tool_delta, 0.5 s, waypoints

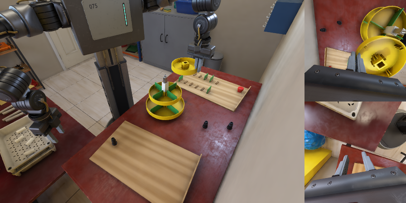R -438 538 387, 0 100 0, 11 0 99, 40. L 205 401 660, 1 100 -1, -77 1 64, 4. Base. Camera 679, -3 68 74, 100 5 0

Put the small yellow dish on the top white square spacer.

R500500500500500500500 L563560491499499459496 B500500500
